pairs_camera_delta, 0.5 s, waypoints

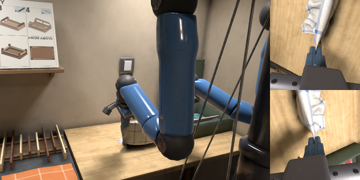R 149 132 1094, -38 79 49, -37 -61 70, 3. L -44 149 998, -5 76 65, 43 60 -67, 3. Base. Camera 549, 5 -96 -26

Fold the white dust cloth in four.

R: position x=+20 y=+52 z=-32 rotation rx=-3.5 ry=-0.3 rz=-1.6 grip=-1 | L: position x=+20 y=+51 z=-32 rotation rx=-3.0 ry=+0.3 rz=-1.6 grip=-1 | base forward=+0 left=+0 turn_left=+0.0
